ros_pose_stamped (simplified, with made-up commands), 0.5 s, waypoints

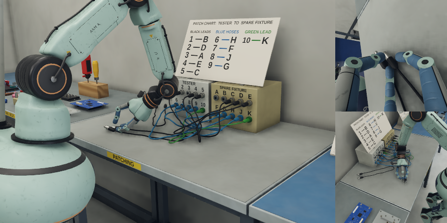R 314 134 18, -38 69 -62, 30 -54 -79, 23, tips 0 -21 147, 17 8 146, -18 7 146. Base. Camera -468 -923 415, 68 69 -26, 70 -71 -4
pose: {position: {x: 0.3144, y: 0.1336, z: 0.0176}, orientation: {x: -0.871, y: -0.224, z: 0.109, w: 0.424}}
gripper: {position: 0.0235}
thumb: {thumb_x: 0.0000, thumb_y: -0.0211, thumb_z: 0.1467}
index: {index_x: 0.0172, index_y: 0.0075, index_z: 0.1459}
middle: {middle_x: -0.0180, middle_y: 0.0070, middle_z: 0.1463}
base: {forward: 0.0000, left: 0.0000, turn_left: 0.000}

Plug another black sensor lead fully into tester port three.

pose: {position: {x: 0.3128, y: 0.1342, z: 0.0133}, orientation: {x: -0.870, y: -0.228, z: 0.111, w: 0.423}}
gripper: {position: 0.0279}
thumb: {thumb_x: 0.0000, thumb_y: -0.0212, thumb_z: 0.1467}
index: {index_x: 0.0184, index_y: 0.0120, index_z: 0.1473}
middle: {middle_x: -0.0182, middle_y: 0.0143, middle_z: 0.1472}
